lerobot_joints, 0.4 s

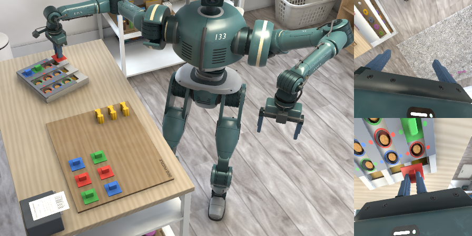R joints 100 135 -93 92 -101 94 -10, 43 -691 941, -5 -5 -100, -55 -83 7, 15. L joints -33 129 36 100 121 -81 30, 441 327 1086, 0 0 -100, 0 100 0, 110. Torso joints 392. Base. Camera 1539 248 2092, -72 -18 -67, -26 97 2
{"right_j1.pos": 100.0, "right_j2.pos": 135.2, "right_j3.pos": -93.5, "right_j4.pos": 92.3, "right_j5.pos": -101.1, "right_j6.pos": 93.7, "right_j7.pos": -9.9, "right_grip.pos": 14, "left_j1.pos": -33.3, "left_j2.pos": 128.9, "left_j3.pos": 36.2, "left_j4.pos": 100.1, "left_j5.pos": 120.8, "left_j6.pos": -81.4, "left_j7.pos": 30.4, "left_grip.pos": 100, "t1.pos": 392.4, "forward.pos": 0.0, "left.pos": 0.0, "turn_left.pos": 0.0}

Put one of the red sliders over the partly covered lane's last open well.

{"right_j1.pos": 100.7, "right_j2.pos": 135.8, "right_j3.pos": -96.6, "right_j4.pos": 86.8, "right_j5.pos": -102.9, "right_j6.pos": 89.6, "right_j7.pos": -17.5, "right_grip.pos": 8, "left_j1.pos": -33.4, "left_j2.pos": 128.9, "left_j3.pos": 36.2, "left_j4.pos": 100.1, "left_j5.pos": 120.7, "left_j6.pos": -81.3, "left_j7.pos": 30.5, "left_grip.pos": 100, "t1.pos": 393.2, "forward.pos": 0.0, "left.pos": 0.0, "turn_left.pos": 0.0}
